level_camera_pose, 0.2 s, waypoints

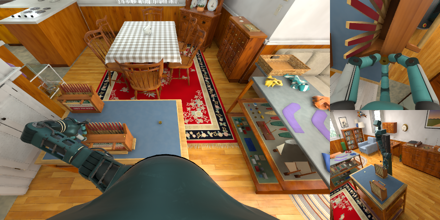R -474 626 270, 0 100 6, -13 6 -99, 19, tips 0 -20 152, 15 9 152, -14 8 152. Base. Camera 1692, 0 81 59, 100 0 0
R382657318500600506487506401019t500500500i500500500m500500500 B500500500

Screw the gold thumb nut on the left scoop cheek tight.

R382656318499600506446505416004t500509496i490494495m510494495
